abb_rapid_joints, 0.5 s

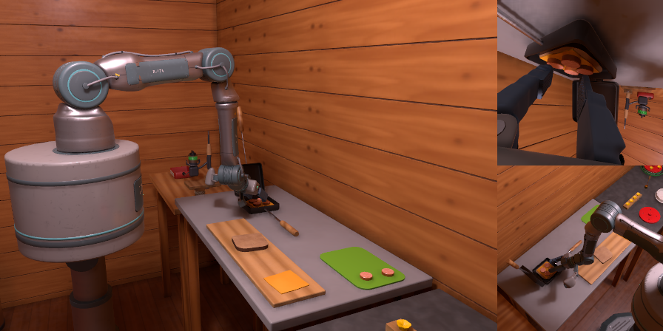R joints -21 77 100 -37 -53 5, 580 338 59, 45 69 -56, -82 57 5, 45. Torso joints 454. Base. Camera 250 -1153 568, 20 95 -24, 98 -21 0
MoveAbsJ [-20.8,77.1,99.8,-37.1,-53.5,5.3], vmax, fine, tool0;
g_MoveTo 45.2;
Set_torso [453.8];
Set_base [0.0,0.0,0.0];

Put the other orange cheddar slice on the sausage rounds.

MoveAbsJ [-16.7,74.6,104.6,-39.4,-56.4,6.4], vmax, fine, tool0;
